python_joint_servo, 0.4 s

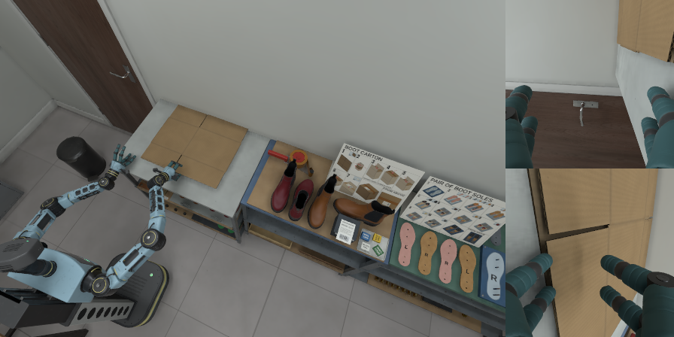R joints 96 31 -99 65 59 -48 53, 754 -213 51, 79 -3 -62, 61 -5 79, 47, tips 20 -45 131, 19 19 129, -19 19 129, -19 -46 130. L joints 59 26 -66 79 -34 -43 91, 736 118 81, 99 -6 11, 11 -1 -99, 112, tips 19 66 131, 19 -66 131, -19 -66 131, -19 66 131. Torso joints 536. Base. Camera 222 -889 1482, 42 15 -89, 33 -94 0
right.servo_j([1.672, 0.543, -1.722, 1.135, 1.033, -0.835, 0.927])
right.gripper.move(0.047)
right.move_thumb(0.020, -0.045, 0.131)
right.move_index(0.019, 0.019, 0.129)
right.move_middle(-0.019, 0.019, 0.129)
right.move_ring(-0.019, -0.046, 0.130)
left.servo_j([1.028, 0.449, -1.148, 1.384, -0.589, -0.755, 1.592])
left.gripper.move(0.112)
left.move_thumb(0.019, 0.066, 0.131)
left.move_index(0.019, -0.066, 0.131)
left.move_middle(-0.019, -0.066, 0.131)
left.move_ring(-0.019, 0.066, 0.131)
torso.move(0.536)
base.move(0.000, 0.000, 0.000)

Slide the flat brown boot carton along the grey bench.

right.servo_j([1.675, 0.483, -1.743, 1.126, 0.998, -0.846, 0.995])
right.gripper.move(0.024)
right.move_thumb(0.019, -0.024, 0.130)
right.move_index(0.019, 0.018, 0.129)
right.move_middle(-0.019, 0.018, 0.129)
right.move_ring(-0.019, -0.021, 0.130)
left.servo_j([1.028, 0.447, -1.147, 1.374, -0.592, -0.748, 1.599])
base.move(0.001, -0.001, -0.002)
